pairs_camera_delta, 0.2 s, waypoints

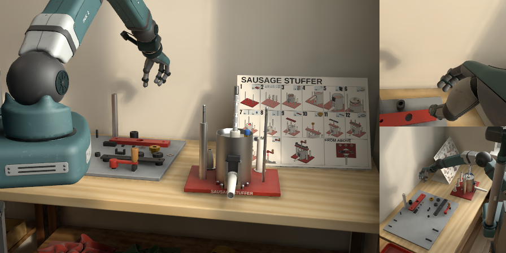R -124 -147 1772, -28 82 50, 68 -19 70, 39, tips 15 20 124, 24 74 125, 7 74 125. Base. Camera 1391, 1 -97 -25

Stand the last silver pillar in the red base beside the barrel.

position x=-43 y=-13 z=+36 rotation rx=+0.0 ry=-3.9 rz=-1.0 grip=+1 thumb thumb_x=+0 thumb_y=+0 thumb_z=+0 index index_x=+0 index_y=+0 index_z=+0 middle middle_x=+0 middle_y=+0 middle_z=+0 | base forward=+0 left=+0 turn_left=+0.0
